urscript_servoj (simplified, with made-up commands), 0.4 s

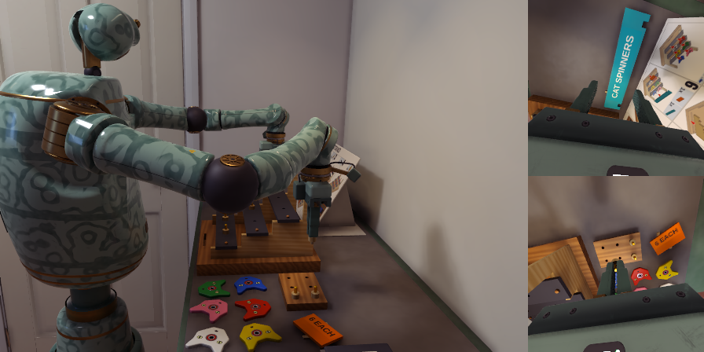R joints 79 39 -70 89 120 -123 96, 520 -231 165, 0 0 -100, -12 -99 0, 5. L joints 81 38 -69 58 114 -117 -38, 590 348 152, 0 0 -100, 100 -9 0, 63. Torso joints 394. Base. Camera 202 -1038 504, 24 94 -24, 97 -24 2
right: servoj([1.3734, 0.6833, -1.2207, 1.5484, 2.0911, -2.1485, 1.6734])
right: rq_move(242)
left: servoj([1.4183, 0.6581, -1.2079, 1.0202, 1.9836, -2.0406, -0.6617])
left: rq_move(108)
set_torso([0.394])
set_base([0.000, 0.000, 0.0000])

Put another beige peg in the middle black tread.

right: servoj([1.4624, 0.5408, -1.2336, 1.6525, 2.2654, -2.2986, 1.6335])
right: rq_move(254)
left: servoj([1.4161, 0.6577, -1.2078, 1.0196, 1.9814, -2.0380, -0.6634])
set_torso([0.395])
set_base([0.000, 0.000, -0.0001])
